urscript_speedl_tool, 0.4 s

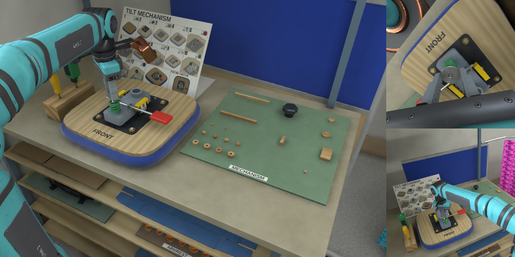R -264 565 889, 0 100 0, -50 0 86, 38. Base. Camera 739, -1 63 78, 100 1 0

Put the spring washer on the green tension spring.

speedl(in_tool([0.001, 0.000, 0.030, 0.00, 0.00, 0.00]), a=5)
rq_move(173)
set_base([0.000, 0.000, 0.000])
